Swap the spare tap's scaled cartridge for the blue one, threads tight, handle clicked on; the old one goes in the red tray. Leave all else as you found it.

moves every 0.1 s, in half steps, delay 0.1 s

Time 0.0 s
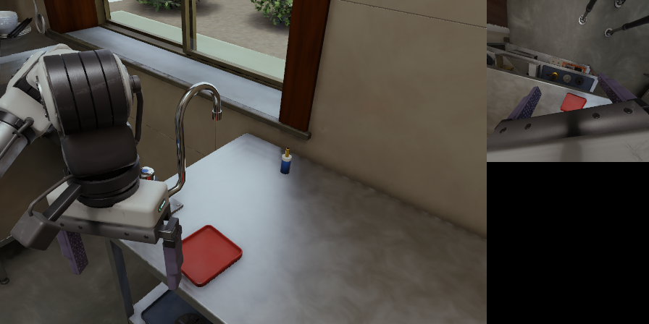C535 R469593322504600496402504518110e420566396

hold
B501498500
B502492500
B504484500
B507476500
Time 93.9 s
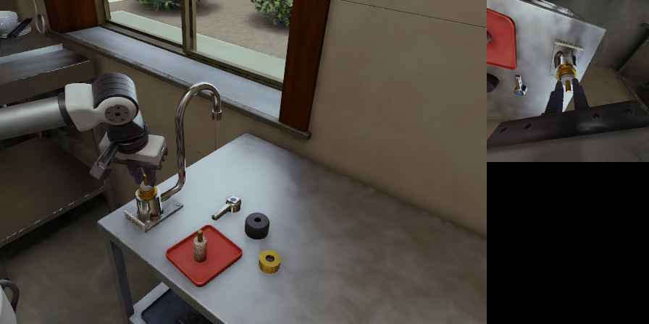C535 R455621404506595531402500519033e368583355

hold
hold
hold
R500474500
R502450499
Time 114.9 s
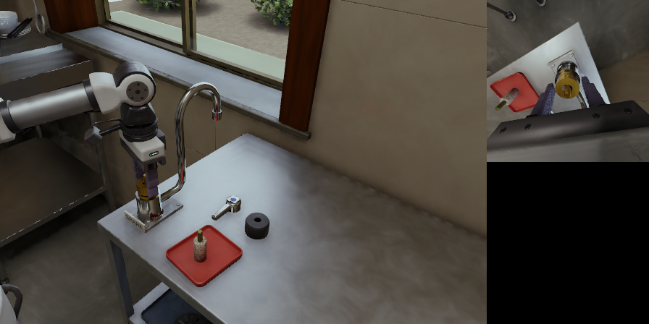C535 R455625404500600500428500570052e376582362

R500500500500392500500
R500500500500392500500
R500500500500392500500
R501500498500392500500
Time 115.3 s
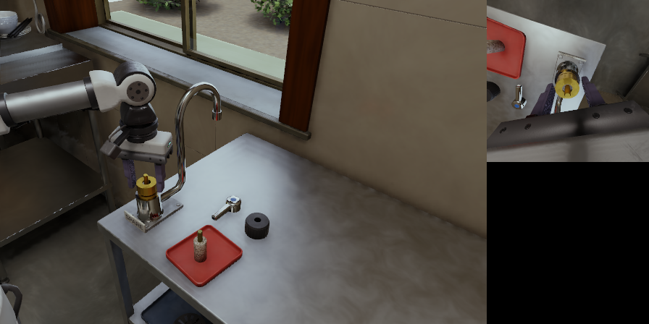C535 R455625404500600500400500497052e376576360

R502500501502392501500
R502500501500392500500
R500500500500392500500
R500498500500392500500
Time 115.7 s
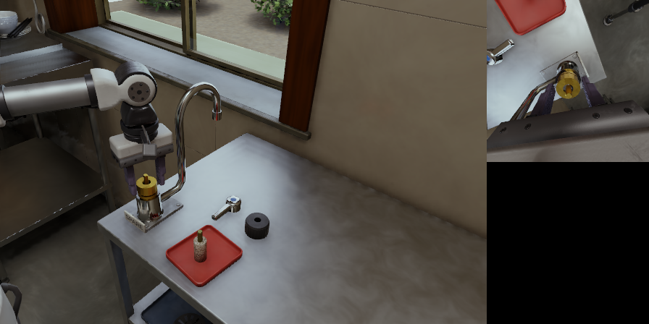C535 R456625404500600500433500426052e377569358

R501498498500392500500e502494499
R500500500502392501500
R502502501502392501500e499510504
R500500500500392500500e501508504
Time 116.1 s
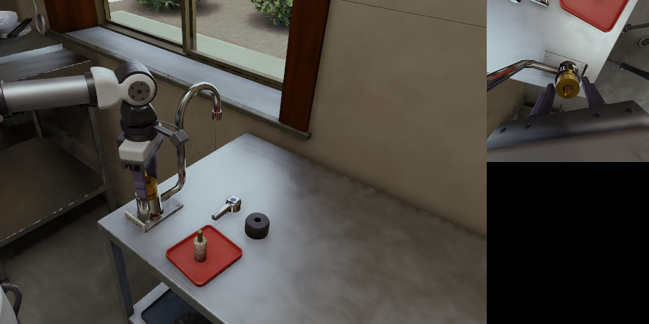C535 R456625404500600500506500400052e377568358

R500500500500400500500
R500500500500436500500
hold
R500500500500496500500
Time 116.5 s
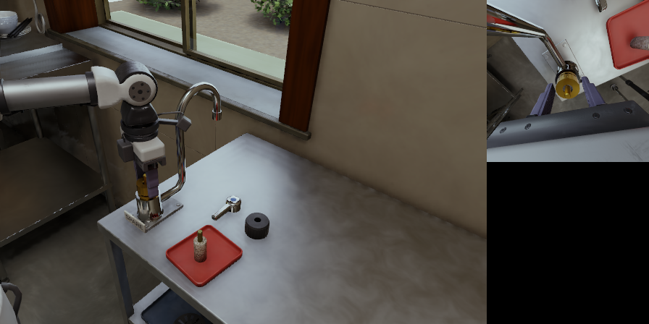C535 R456625404500600500560500420052e377566357

R500500500500500500460
R500500500500502500460
R500500500500502500460
hold
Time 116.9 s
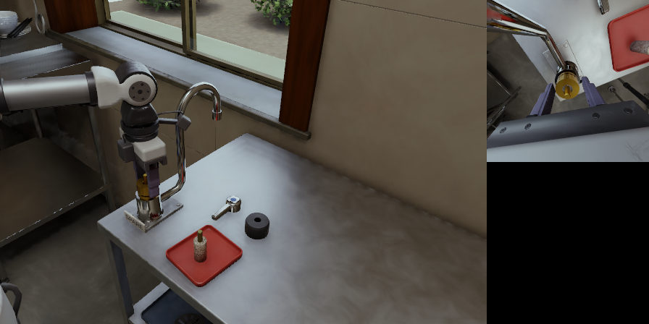C535 R456625404500600500560500420052e377566357

R500500500500500500460
R501500498500500500490
R501500498500500500490
R501500498500500500490
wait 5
R501500498500544500500
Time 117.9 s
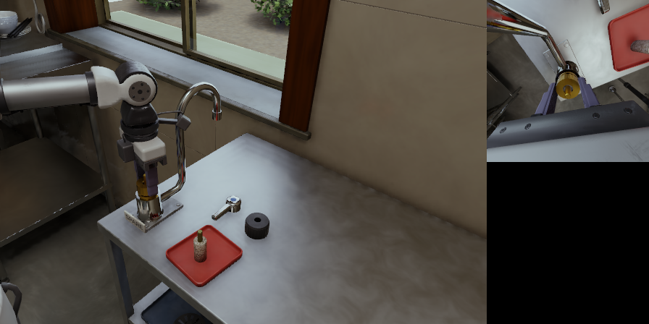C535 R456625404500600500560500420041e377566357

R501500498498588499500
R501500498498608499500
R500500500498610499500
R500500500498608499500
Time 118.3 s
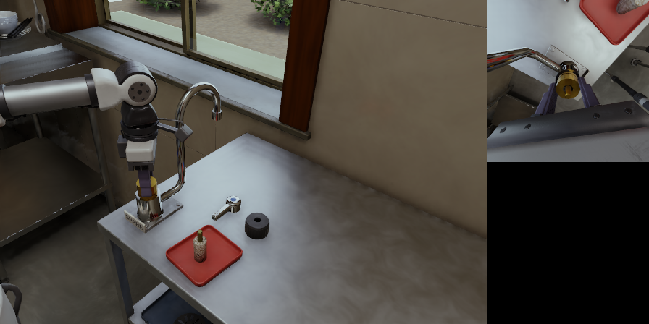C535 R456625404500600501492501400041e376573359

R500500500498608499500
R500500500498608499500
R500500500498608499500
R500500500498608501500
